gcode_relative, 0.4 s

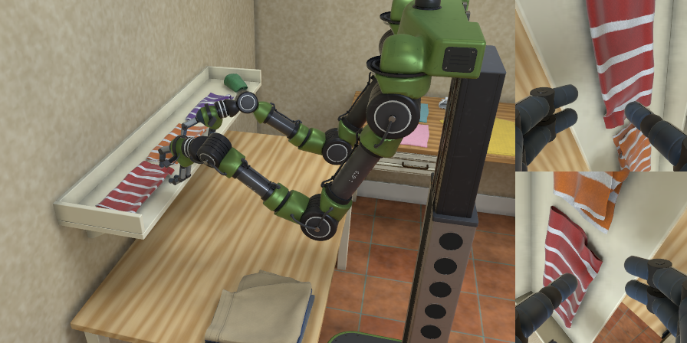R 726 -32 416, 55 30 -78, -68 -38 -63, 40, tips 0 -29 145, 12 28 147, -12 28 147. L 724 150 416, 59 -22 -78, 73 -27 63, 40, tips 0 29 146, 12 -28 147, -12 -28 147. Base. Camera 90 1324 1182, 25 -82 -51, -96 -27 -2

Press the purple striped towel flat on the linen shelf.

T1 G91 G1 X-0.3 Y0.3 Z0.2 A0.0 B0.0 C0.0 S40.3
T2 G91 G1 X-0.4 Y0.3 Z0.2 A0.0 B0.0 C0.0 S40.2
M100 (base) 5.1 -110.1 0.0
